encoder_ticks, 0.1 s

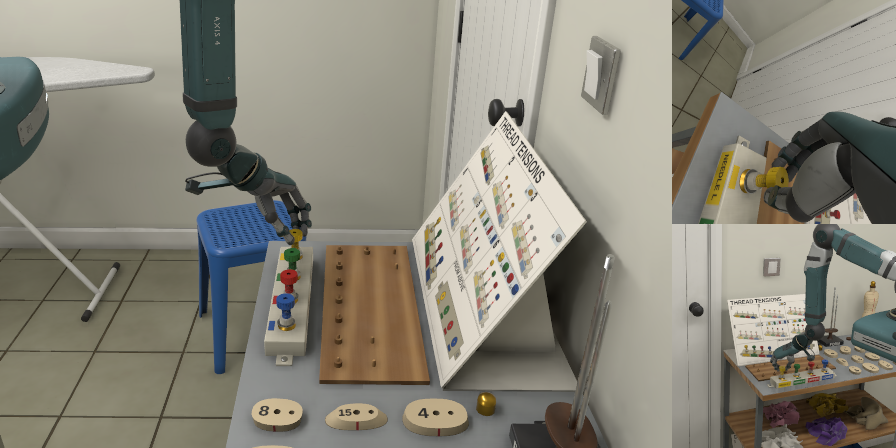R joints -19 62 122 -47 -36, 502 143 75, 29 -27 -92, 69 73 0, 16, tips 13 32 124, 21 64 125, 4 62 124. Torso joints 819. Camera 329 -836 615, 22 86 -46, 97 -25 0
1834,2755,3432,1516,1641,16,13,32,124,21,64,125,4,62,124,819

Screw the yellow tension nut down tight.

1851,2734,3416,1604,1845,1,18,62,110,20,43,116,5,52,120,819
